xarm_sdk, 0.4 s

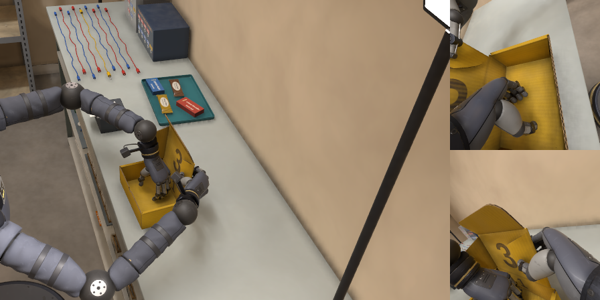R 670 -81 155, -11 91 -40, 97 19 17, 8, tips 16 35 122, 21 58 124, 4 58 123, -12 57 122, -27 59 109. L 571 2 27, -21 20 -96, -47 84 27, 56, tips 15 -11 125, 21 -82 126, 4 -82 125, -12 -83 122, -28 -85 109. Base. Camera 215 -1194 1260, 36 68 -64, 92 -39 10
right.set_servo_cartesian([669.7, -81.3, 154.6, 157.2, -64.3, 121.9])
right.set_gripper_position(71)
right.move_thumb(15.7, 35.2, 122.2)
right.move_index(20.6, 57.9, 123.8)
right.move_middle(4.0, 58.5, 123.3)
right.move_ring(-12.3, 57.5, 122.0)
right.move_little(-27.3, 59.2, 108.9)
left.set_servo_cartesian([571.1, 1.5, 26.8, 164.0, -4.6, -149.5])
left.set_gripper_position(495)
left.move_thumb(15.1, -11.3, 124.6)
left.move_index(21.2, -82.3, 125.6)
left.move_middle(4.2, -81.9, 125.0)
left.move_ring(-12.5, -82.7, 121.9)
left.move_little(-27.5, -84.9, 109.4)
base.move(0.0, 0.0, 0.0)

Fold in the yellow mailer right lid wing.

right.set_servo_cartesian([669.3, -95.8, 155.1, 154.0, -63.3, 124.3])
right.set_gripper_position(158)
right.move_thumb(16.0, 30.2, 122.2)
right.move_index(20.9, 62.8, 123.5)
right.move_middle(4.0, 65.4, 124.1)
right.move_ring(-12.3, 63.8, 122.0)
right.move_little(-27.3, 66.3, 108.9)
left.set_servo_cartesian([568.9, 3.7, 12.2, 161.9, -5.6, -149.6])
left.set_gripper_position(585)
left.move_thumb(15.2, -11.1, 124.6)
left.move_index(21.4, -82.2, 125.6)
left.move_middle(4.4, -101.6, 127.7)
left.move_ring(-12.5, -82.9, 121.9)
left.move_little(-27.6, -84.9, 109.4)
